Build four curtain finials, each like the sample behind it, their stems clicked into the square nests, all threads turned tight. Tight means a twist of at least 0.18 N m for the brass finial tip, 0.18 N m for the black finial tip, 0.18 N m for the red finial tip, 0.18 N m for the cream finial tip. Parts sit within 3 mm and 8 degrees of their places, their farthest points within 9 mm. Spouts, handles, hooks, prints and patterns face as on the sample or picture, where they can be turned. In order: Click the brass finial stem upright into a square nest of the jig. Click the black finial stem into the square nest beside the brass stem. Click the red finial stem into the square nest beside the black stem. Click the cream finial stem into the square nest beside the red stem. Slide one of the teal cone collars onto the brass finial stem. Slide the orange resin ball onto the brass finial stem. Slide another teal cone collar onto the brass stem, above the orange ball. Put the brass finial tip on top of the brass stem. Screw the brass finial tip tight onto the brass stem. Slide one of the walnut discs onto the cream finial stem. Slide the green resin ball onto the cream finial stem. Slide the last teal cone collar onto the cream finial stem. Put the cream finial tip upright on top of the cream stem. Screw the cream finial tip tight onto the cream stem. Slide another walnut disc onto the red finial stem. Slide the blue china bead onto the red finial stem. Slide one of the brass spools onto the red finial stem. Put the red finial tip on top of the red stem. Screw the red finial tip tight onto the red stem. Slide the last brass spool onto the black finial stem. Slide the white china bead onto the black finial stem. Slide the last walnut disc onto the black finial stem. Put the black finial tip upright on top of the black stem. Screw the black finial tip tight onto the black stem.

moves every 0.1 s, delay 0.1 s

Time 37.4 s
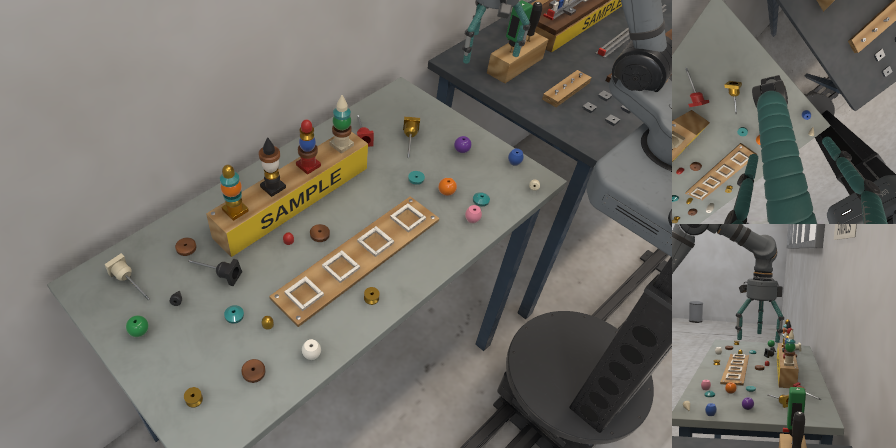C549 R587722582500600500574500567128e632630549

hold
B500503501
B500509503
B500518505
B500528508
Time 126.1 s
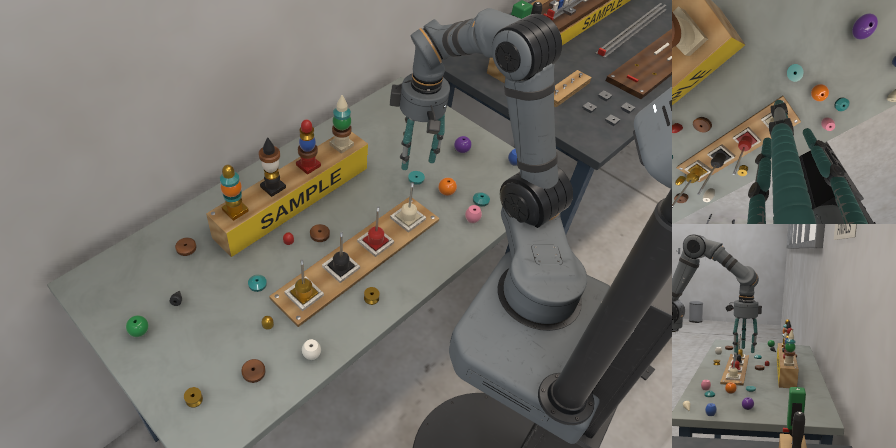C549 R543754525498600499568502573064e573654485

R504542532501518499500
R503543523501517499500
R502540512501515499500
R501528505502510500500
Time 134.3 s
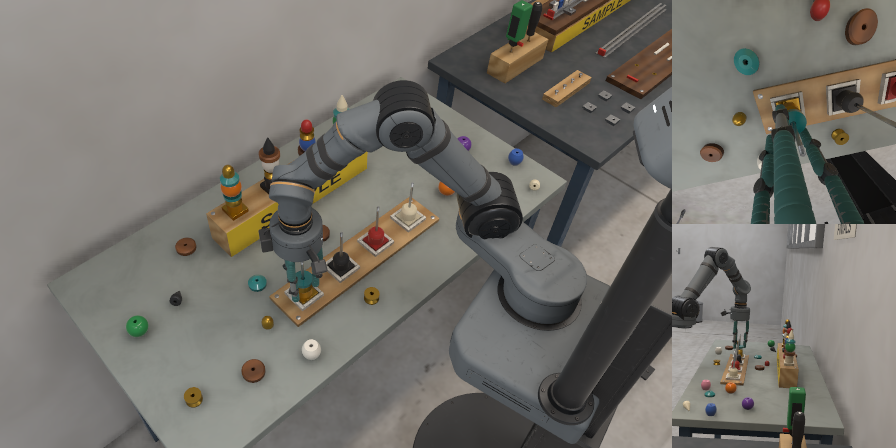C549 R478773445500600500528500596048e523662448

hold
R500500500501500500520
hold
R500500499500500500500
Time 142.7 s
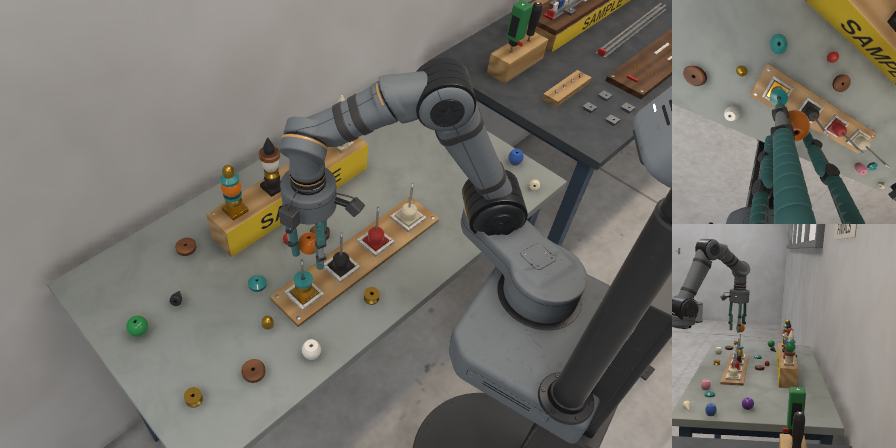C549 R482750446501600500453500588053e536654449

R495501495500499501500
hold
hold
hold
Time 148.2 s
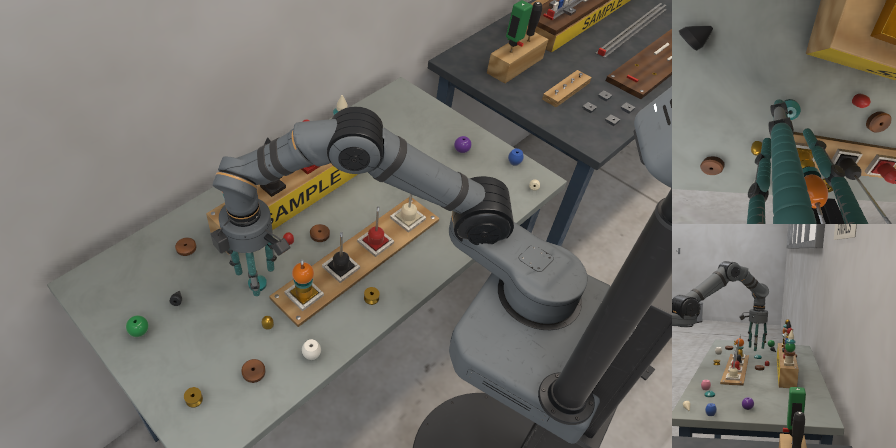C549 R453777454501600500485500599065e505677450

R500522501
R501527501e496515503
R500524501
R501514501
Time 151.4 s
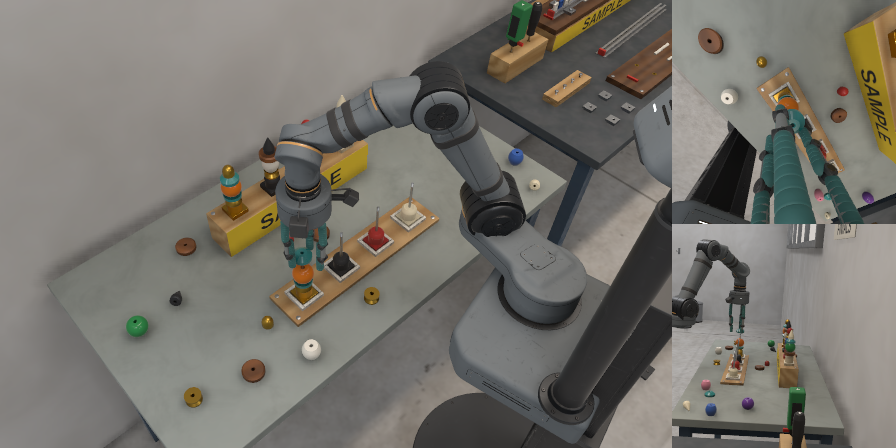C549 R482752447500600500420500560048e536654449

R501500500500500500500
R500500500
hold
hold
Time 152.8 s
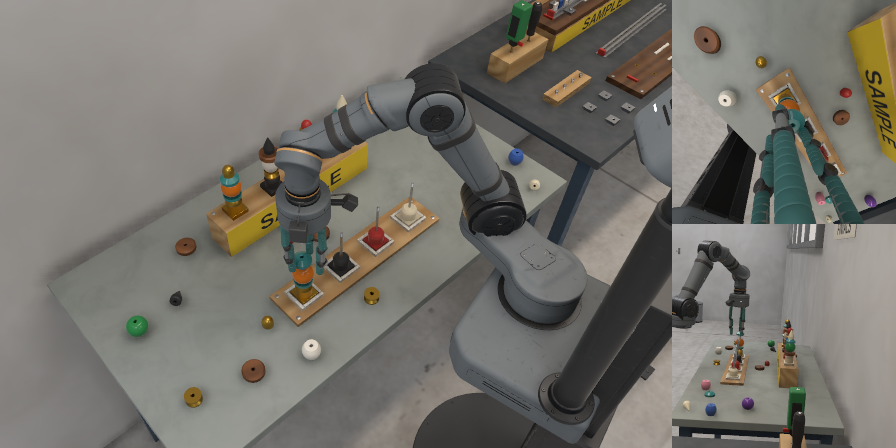C549 R482756447500600499420500560048e534655450

R500505500
R500505500
R500505500
R500506500
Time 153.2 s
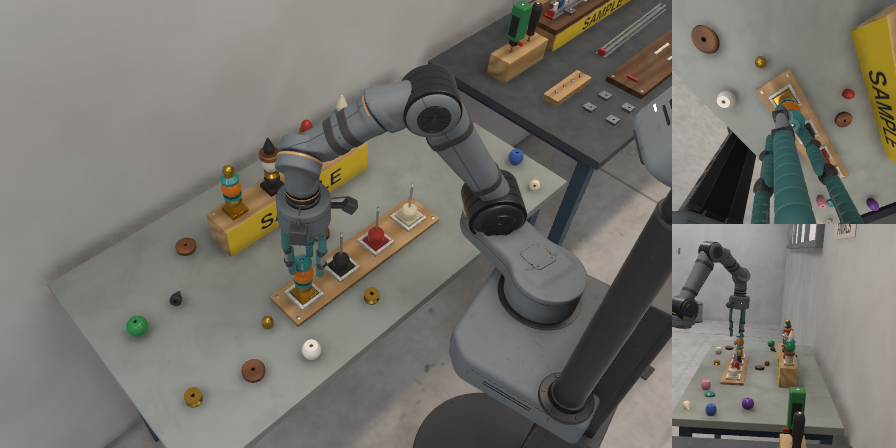C549 R482758447500600499420500560048e533656450

R500506500
R500505500
hold
hold
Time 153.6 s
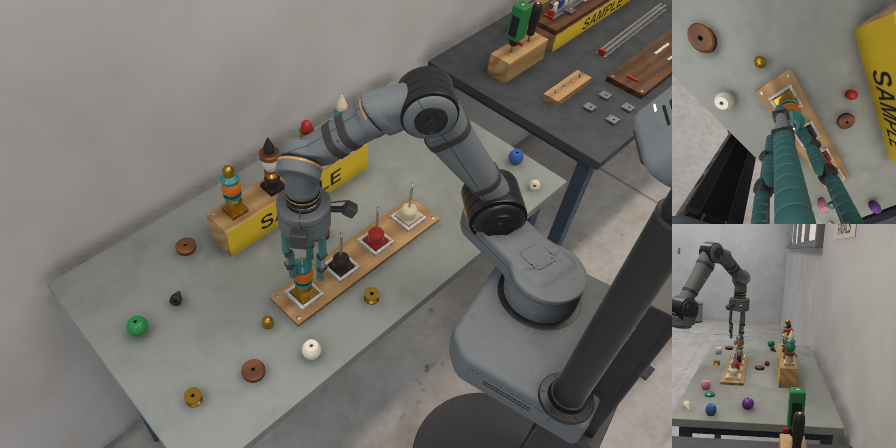C549 R482760447500600499420501560049e532657450

R500500500500500500512
hold
hold
hold
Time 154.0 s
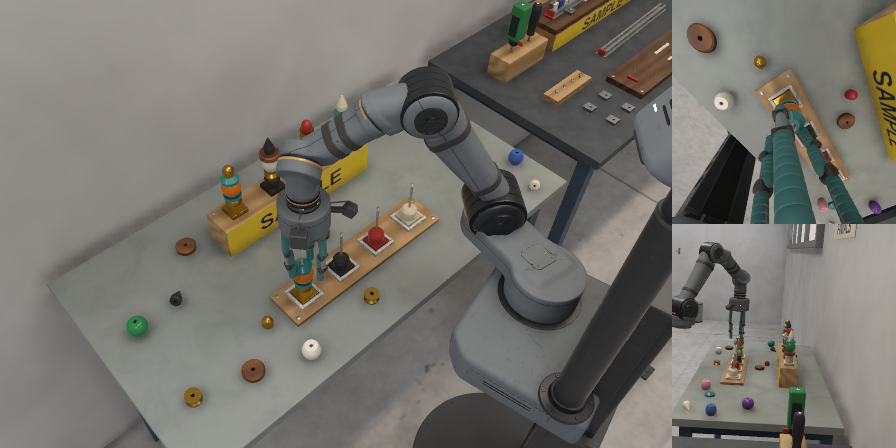C549 R482760447500600499420500560057e532657450

R500497500500499500500
R499484500500497500500
R495471497500495500500
R486467488500493500500
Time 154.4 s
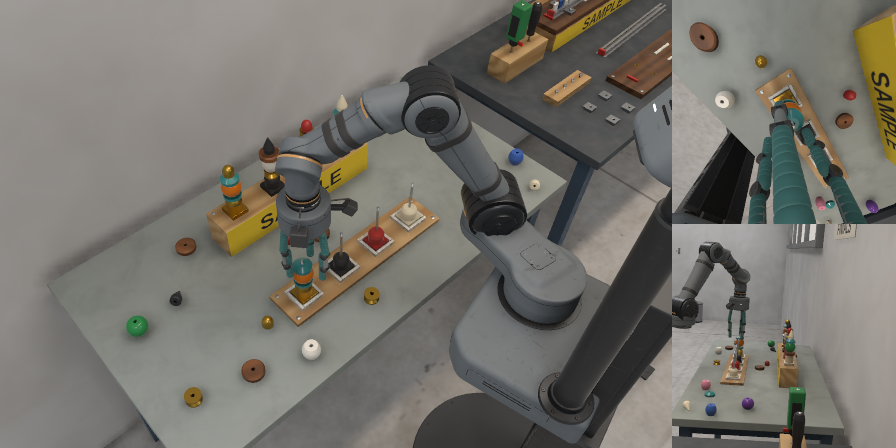C549 R482756447500600499418500557061e534655450

R475473478501491500500
R466489471501491500500
R464507469500491500500
R470526475500491500500
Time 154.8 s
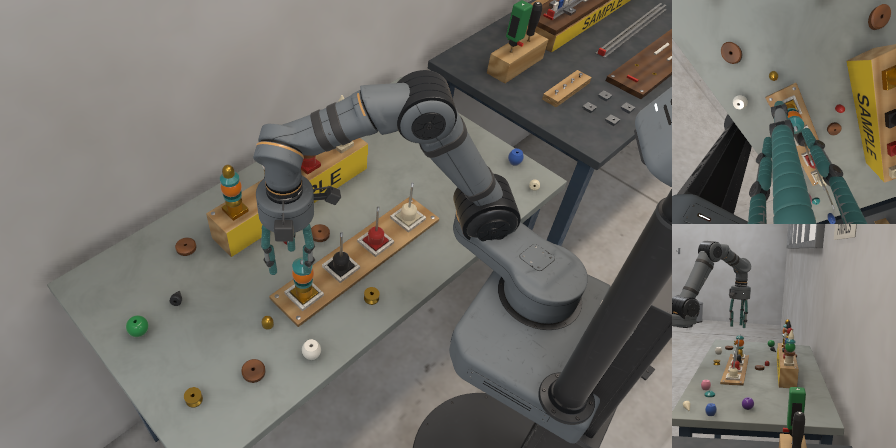C549 R470747437500600500411500546061e524658442

R479539482500491500500
R489547491500492500500e480524496
R496549497500492501500e486522500
R500546500500493501500
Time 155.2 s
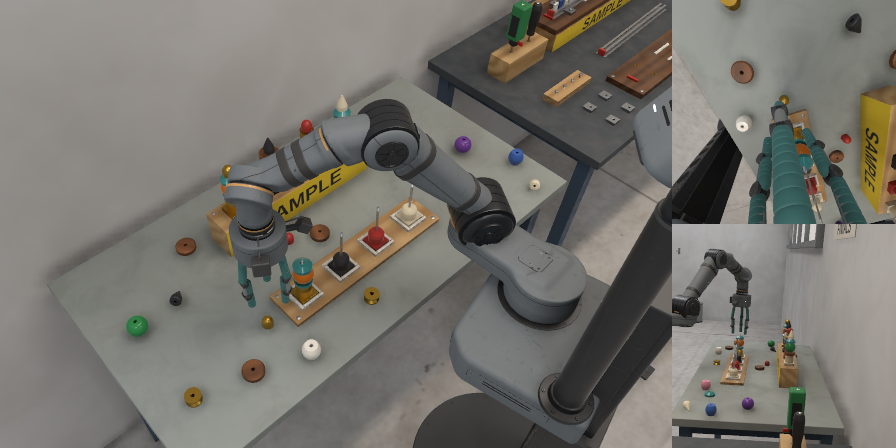C549 R463761431501600500407501536061e516666439

R501537500500495501500
R501522500
hold
hold
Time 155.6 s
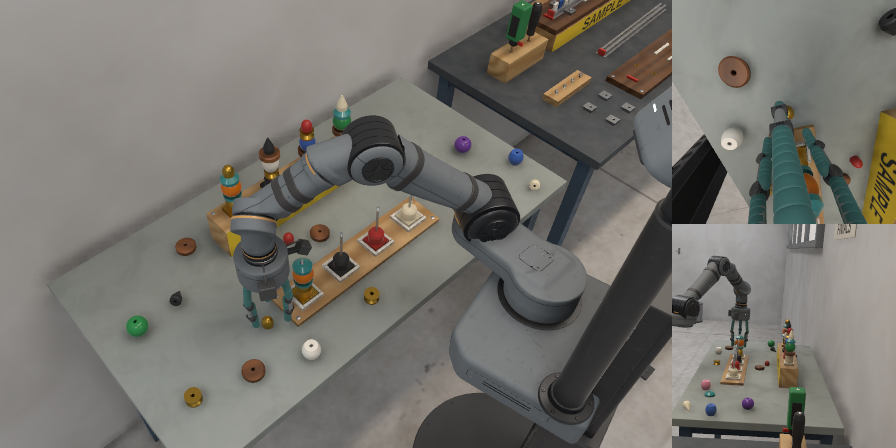C549 R463777431501600501404500529061e511672439

hold
hold
hold
hold
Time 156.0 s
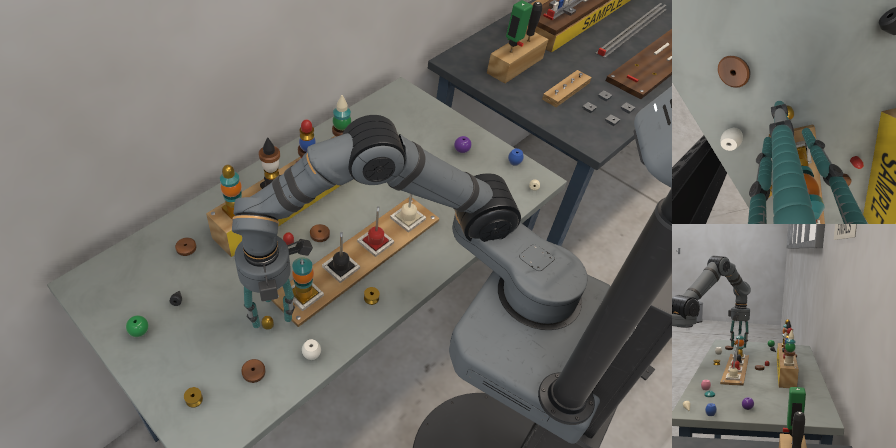C549 R463777431500600501404500529061e512672439

R500511500500499500485
R500521500
R500525500
R500523501
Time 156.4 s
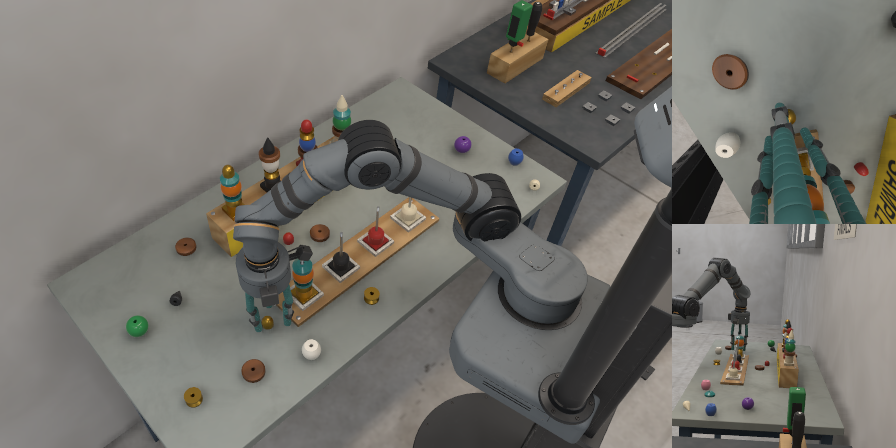C549 R463783431500600501404500528051e510674438

R501514501
hold
R500500500
hold
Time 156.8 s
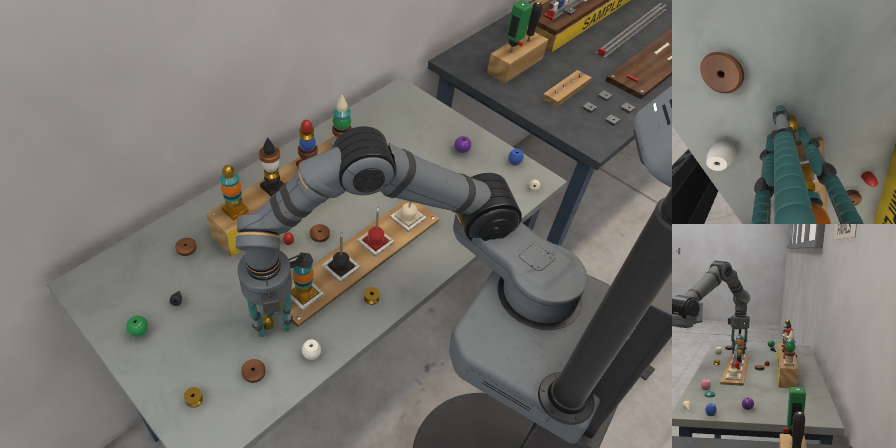C549 R463788431500600500404500528046e508677438

R500500500500501500480
R500500500
R500501500
hold
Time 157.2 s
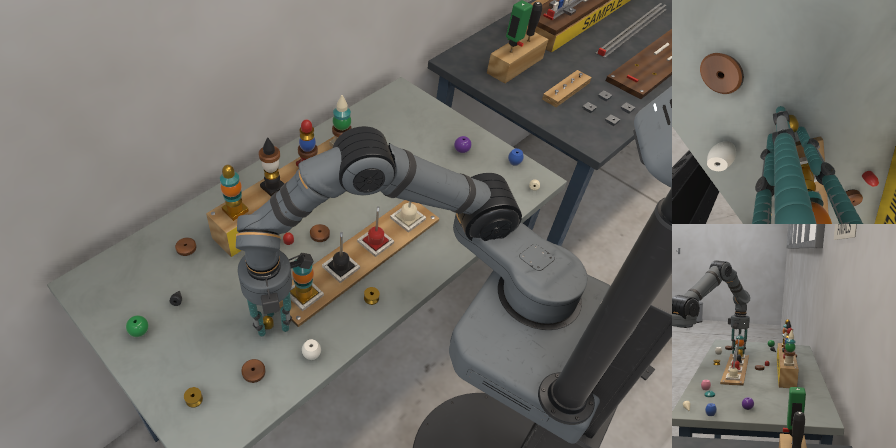C549 R463788431500600500404500529039e508677438

hold
hold
hold
hold
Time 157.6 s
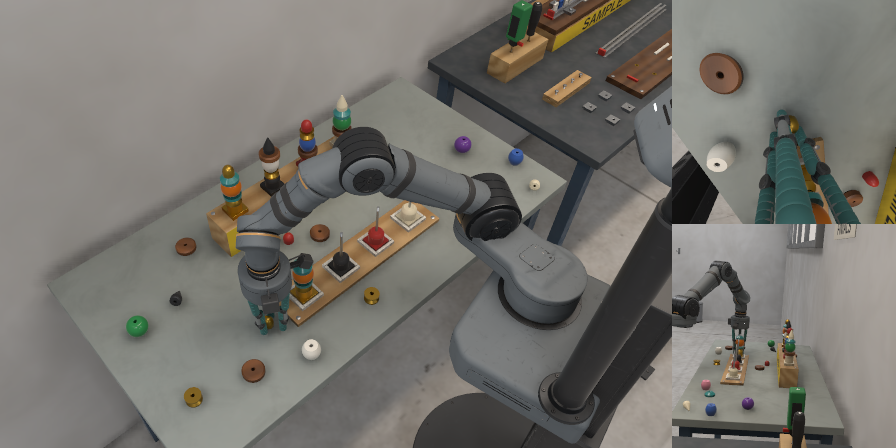C549 R463788431500600500404500529031e508678438

R500496500500499500505
R500481500500494500500
R500465500500488500500
R501453500500485500500
R501448500500483500500
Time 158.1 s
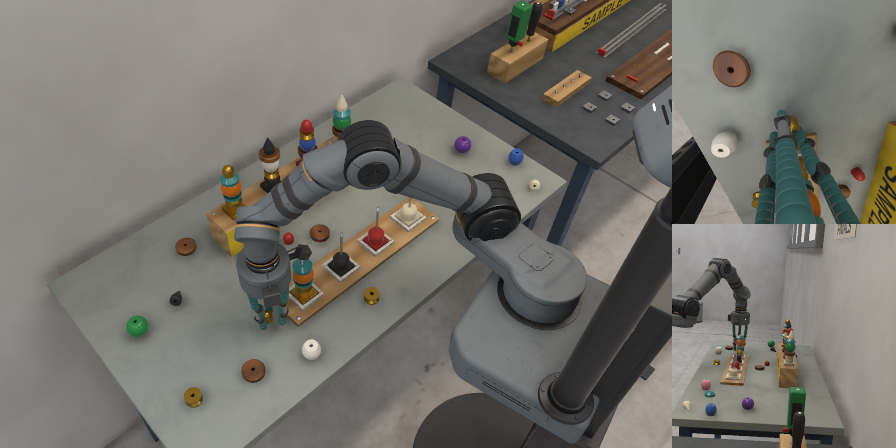C549 R463778431500600500401500517031e513670439

R503449503500481499500
R508453508500481499500
R516461516500481499500
R524469526500481500500
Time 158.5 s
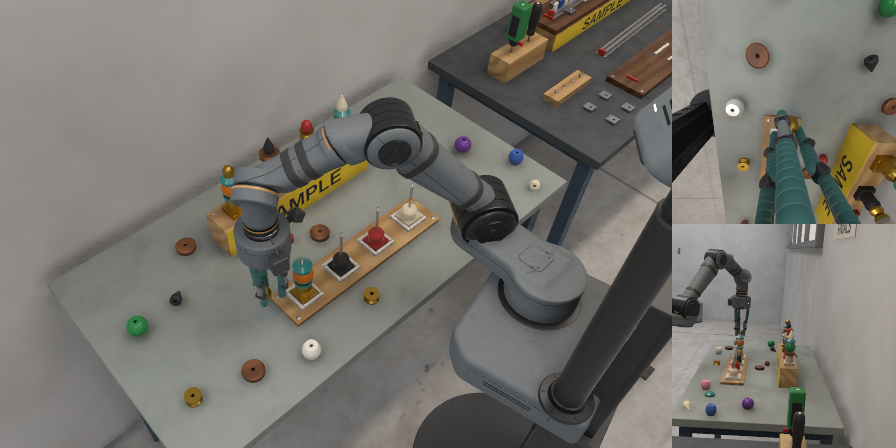C549 R465756433499600500401499489031e522661442

R530478533500481500500
R533486535500482499500
R527499528500483499500
R517510517500486499500
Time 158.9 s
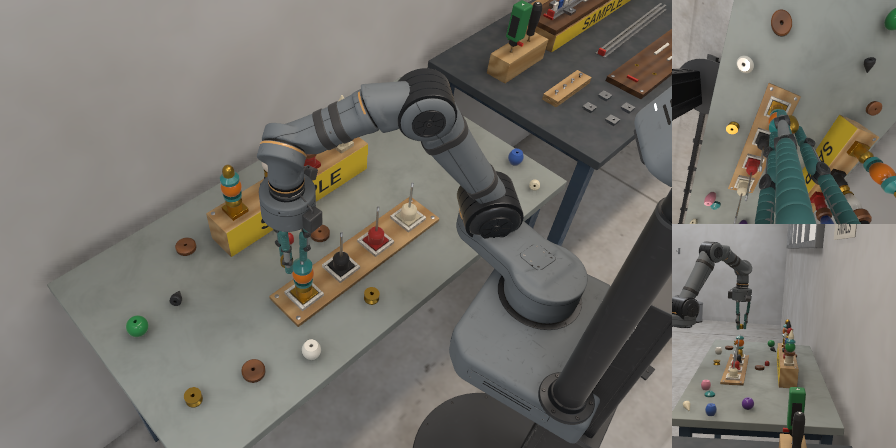C549 R478748447499600500408499462031e535655450

R508510508501492499500
hold
R500500500
R500500500
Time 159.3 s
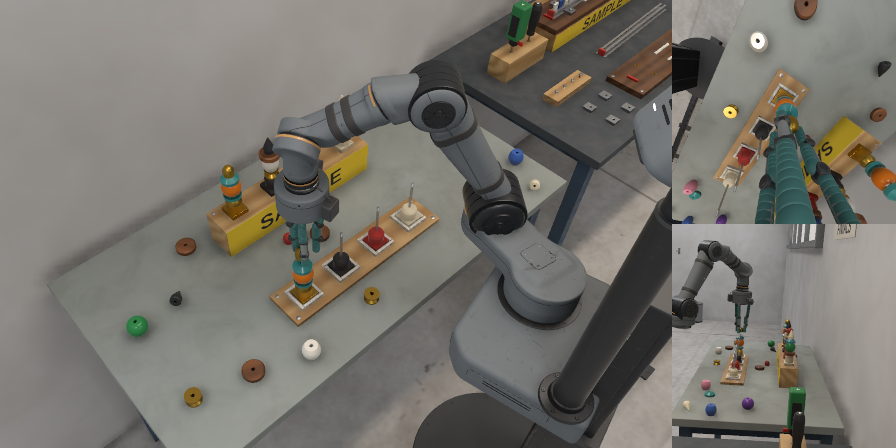C549 R481751450500600500412500452031e536655451

hold
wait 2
R500501500
R501503501499500500500
R501505501
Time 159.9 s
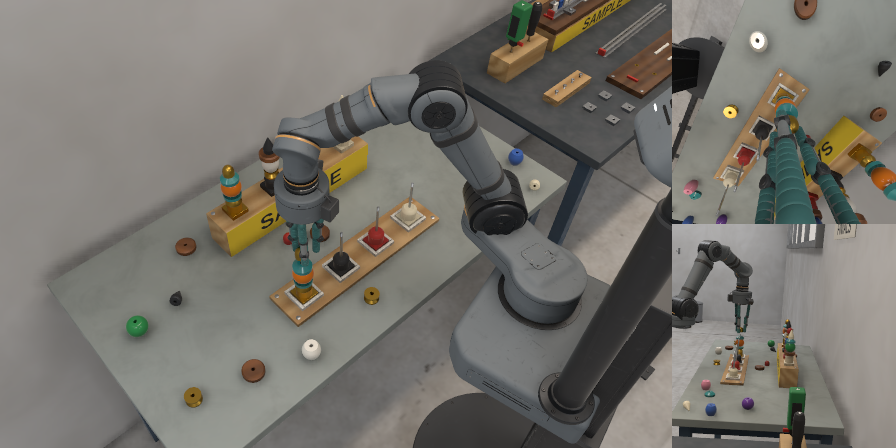C549 R481752451500600500412500453031e536655452

R500506501
R500505500
R500505499
R500505500
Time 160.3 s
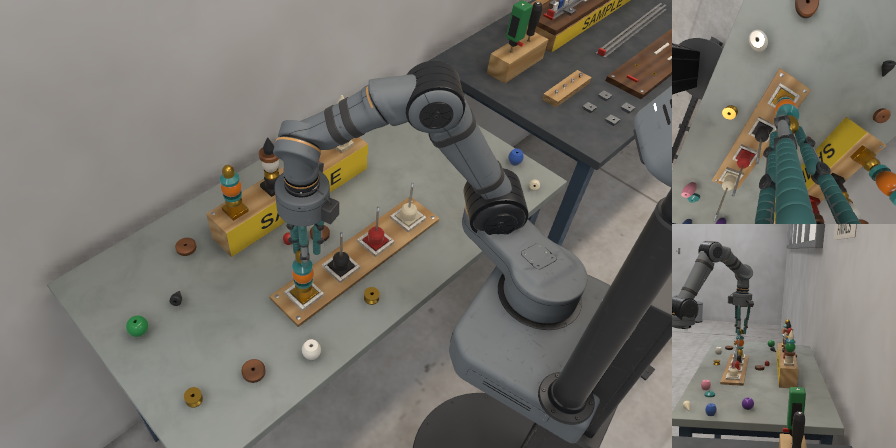C549 R482754451500600499412500452031e535656452

R500506501
R500505501
R500500500
R500500501
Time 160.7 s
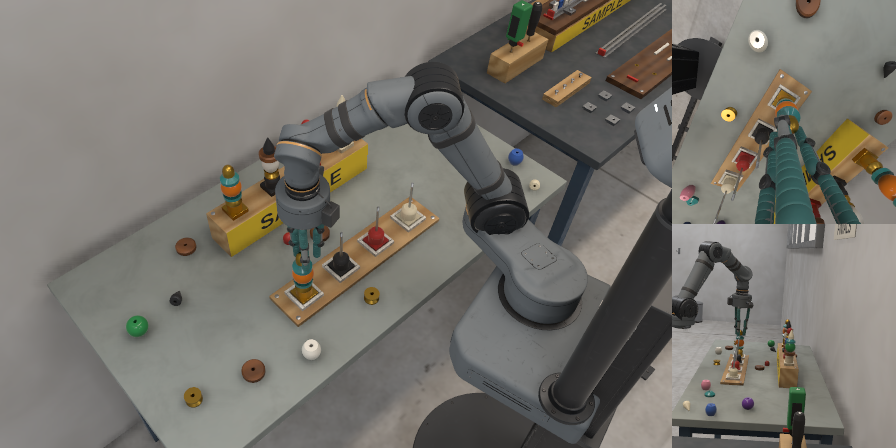C549 R482755450500600499412499452031e535656452

hold
hold
hold
hold
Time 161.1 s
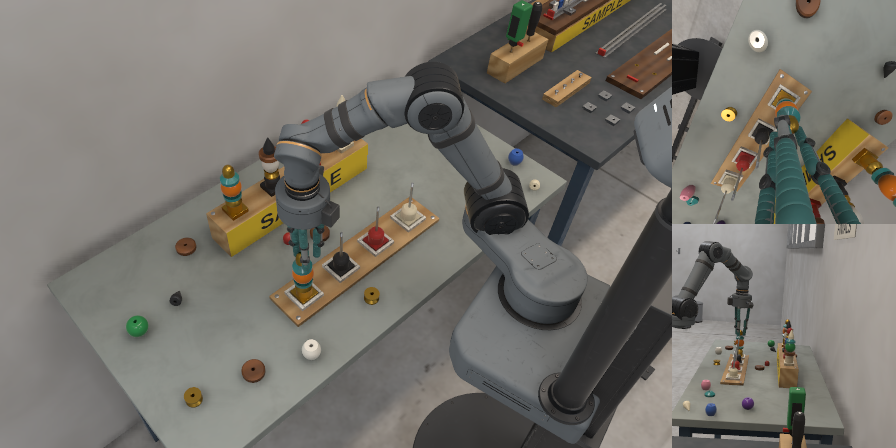C549 R482755451500600499412500452031e535656452

R500499501500500500510
R499497501500500500506
R495497498
R492498495
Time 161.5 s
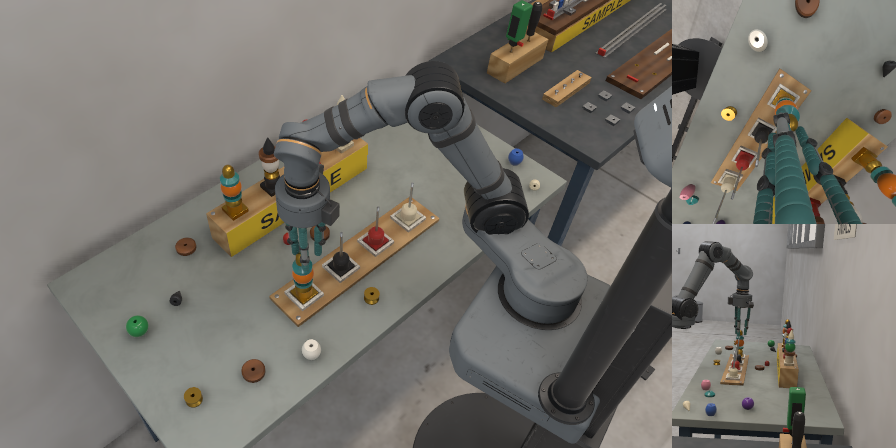C549 R481754451500600499412499452037e534656452

R494500495
R497500498501500500500
hold
hold
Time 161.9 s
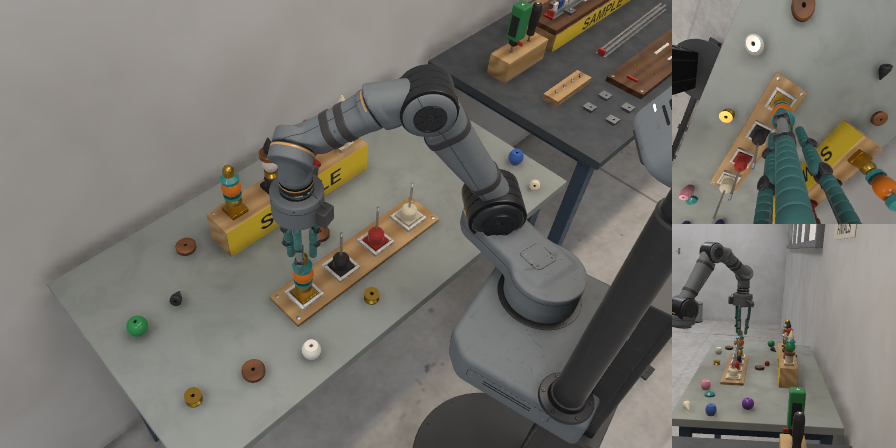C549 R479754449500600500412500453037e533656451

hold
hold
R500500500500522500484
R500500500500545500500
R500500500500552500500
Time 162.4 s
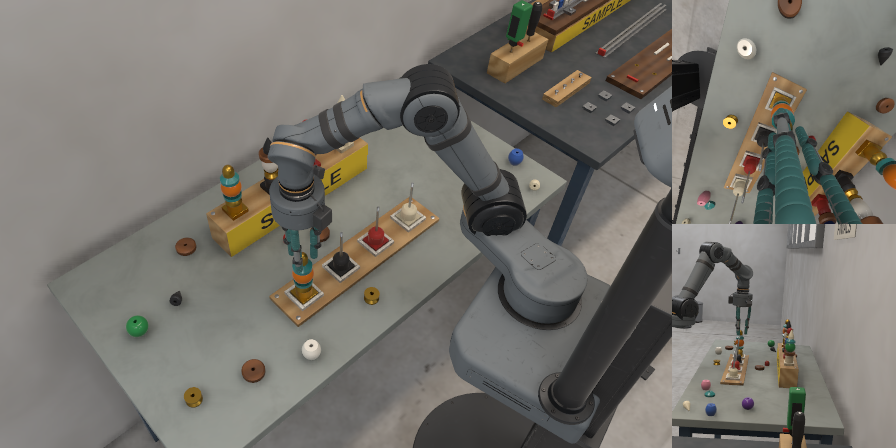C549 R479754449500600500401500483033e533656451

R500500500500552500500
R500500500500552500500
R500500501500552500500
R500500501499552500500
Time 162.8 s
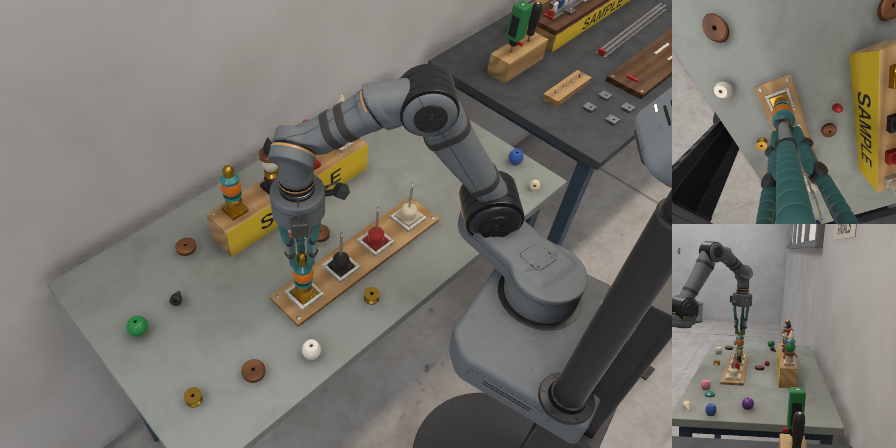C549 R479754449500600500419500559025e532655450

R500500501500551500494
R500500501500552499500
R500500501500552499500
R500500501500552500500
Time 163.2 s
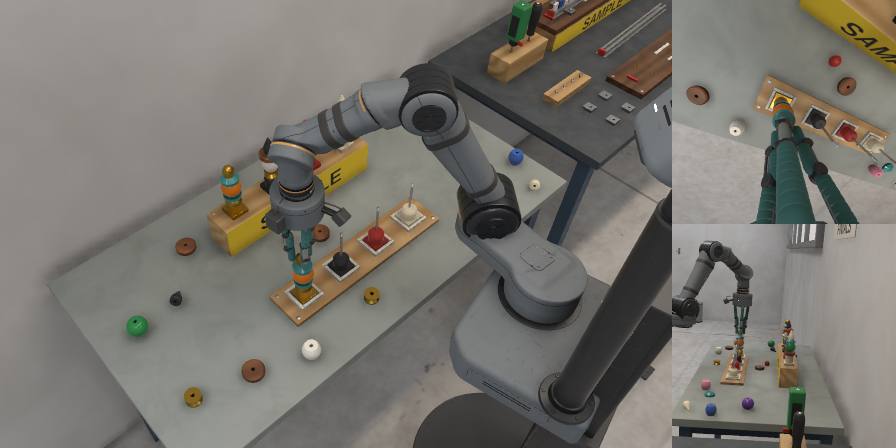C549 R479754449500600500484500599025e532655449

R500500501500551500500
R500500501500551500500
R500500501500552500500e500501501
R500500501500552499500
